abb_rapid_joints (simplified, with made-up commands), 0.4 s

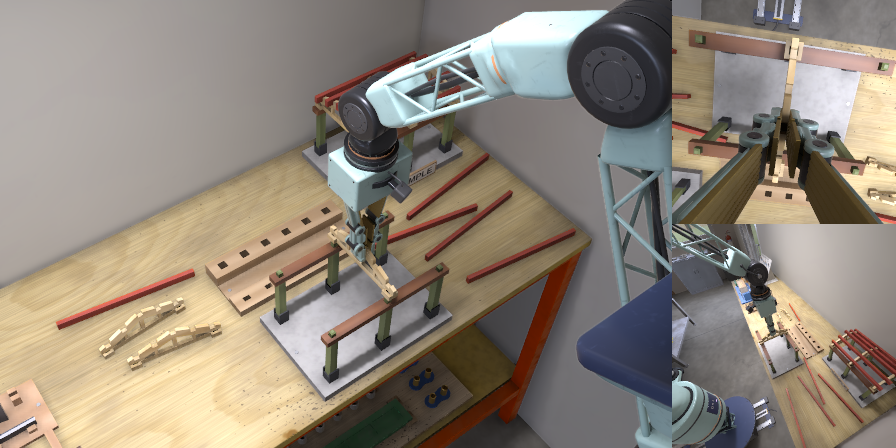R joints -8 21 113 0 46 8, 666 89 224, 0 0 -100, 0 100 0, 7. Torso joints 118. Base. Camera -61 730 1379, 52 -41 -75, -60 -80 3
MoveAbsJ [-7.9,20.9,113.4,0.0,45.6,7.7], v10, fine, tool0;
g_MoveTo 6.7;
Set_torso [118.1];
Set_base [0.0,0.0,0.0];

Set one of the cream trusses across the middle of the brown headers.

MoveAbsJ [-8.0,21.3,113.7,0.0,44.9,7.7], v20, fine, tool0;
g_MoveTo 0.0;
Set_base [0.1,0.0,0.0];
